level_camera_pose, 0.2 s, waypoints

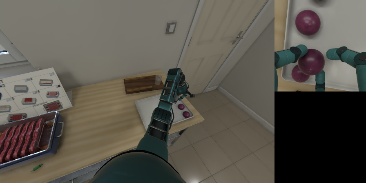R 283 579 459, -1 100 -3, -100 -1 -8, 44, tips 0 -34 152, 18 11 149, -31 18 152. Base. Head 0 47. Camera 639, 0 73 68, 100 0 0
R571645365499600497400499492044t500500500i500500500m500500500 B500500500 E500500

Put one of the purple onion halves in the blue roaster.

R571643365499600497400499492029t500509498m512493497
